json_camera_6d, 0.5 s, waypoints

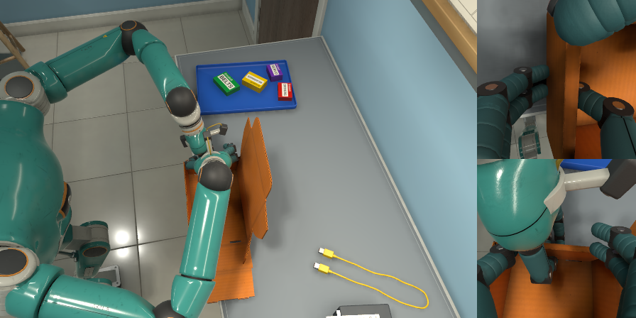R -72 -10 1085, -11 -22 97, 97 -25 5, 72, tips 0 -45 146, 12 44 147, -12 44 147. L -76 26 1144, 26 70 67, 11 66 -74, 7, tips 0 9 144, 12 -15 148, -12 -16 147. Base. Camera 991, 1 -56 -83
{"right": {"position": [-0.072, -0.010, 1.085], "rotation": [-0.228, -0.945, -0.235, 0.968, -0.246, 0.051], "gripper": 0.072, "thumb": [0.000, -0.045, 0.146], "index": [0.012, 0.044, 0.147], "middle": [-0.012, 0.044, 0.147]}, "left": {"position": [-0.076, 0.026, 1.144], "rotation": [0.958, -0.268, -0.099, 0.109, 0.665, -0.739], "gripper": 0.007, "thumb": [0.000, 0.009, 0.144], "index": [0.012, -0.015, 0.148], "middle": [-0.012, -0.016, 0.147]}, "base": [0.000, 0.000, 0.000]}

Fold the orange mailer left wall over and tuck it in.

{"right": {"position": [-0.072, -0.002, 1.100], "rotation": [-0.223, -0.946, -0.233, 0.970, -0.240, 0.046], "gripper": 0.072, "thumb": [0.000, -0.045, 0.146], "index": [0.012, 0.045, 0.147], "middle": [-0.012, 0.044, 0.147]}, "left": {"position": [-0.076, 0.026, 1.144], "rotation": [0.958, -0.268, -0.100, 0.109, 0.663, -0.740], "gripper": 0.000, "thumb": [0.000, 0.002, 0.140], "index": [0.012, -0.009, 0.146], "middle": [-0.012, -0.010, 0.146]}, "base": [0.000, 0.000, 0.000]}
